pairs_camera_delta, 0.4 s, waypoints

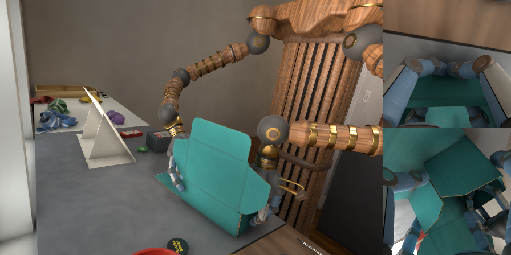R 22 188 792, 40 87 -28, 55 -48 -68, 93, tips 0 -53 179, 95 3 179, 0 60 179, -78 0 179. L 182 277 661, -12 95 28, -1 28 -96, 14, tips 0 10 173, 10 0 172, -2 -23 172, -23 -1 171. Base. Camera 1323, 11 -95 -29

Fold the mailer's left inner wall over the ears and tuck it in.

R: position x=+2 y=+2 z=+0 rotation rx=-0.2 ry=+0.0 rz=-0.2 grip=+4 thumb thumb_x=+0 thumb_y=-5 thumb_z=+1 index index_x=-2 index_y=+1 index_z=+0 middle middle_x=+0 middle_y=+0 middle_z=+0 ring ring_x=+0 ring_y=+0 ring_z=+0 | L: position x=-2 y=+5 z=+4 rotation rx=+0.2 ry=-0.4 rz=-0.1 grip=-14 thumb thumb_x=+0 thumb_y=-17 thumb_z=-13 index index_x=-26 index_y=-1 index_z=-21 middle middle_x=+9 middle_y=+13 middle_z=-7 ring ring_x=+12 ring_y=+9 ring_z=-7 | base forward=+0 left=+0 turn_left=+0.1
